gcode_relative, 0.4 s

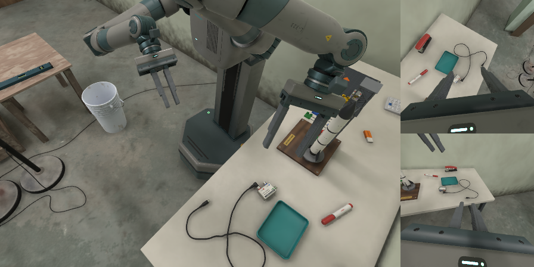R 445 213 1075, 17 81 -57, 98 -21 0, 23. L 320 561 1117, 47 16 -87, 66 -71 23, 84. Camera 681 664 1612, -35 -45 -82, -79 61 0

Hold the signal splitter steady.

T1 G91 G1 X-28.0 Y61.1 Z-69.3 A-1.1 B0.1 C5.5 S22.8
T2 G91 G1 X-4.2 Y14.8 Z-82.9 A-1.2 B6.0 C13.8 S84.0
